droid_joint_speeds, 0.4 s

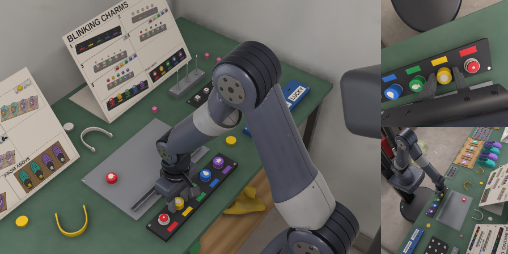R joints -1 40 105 0 36 3, 435 4 828, -2 0 -100, 5 100 0, 37. Torso joints 489. Base. Camera -52 570 1874, 43 -55 -71, -79 -62 0

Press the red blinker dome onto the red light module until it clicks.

[0.00, -0.09, -0.02, 0.00, 0.10, 0.00, 0.66, 0.001, 0.000, 0.000, 0.000]
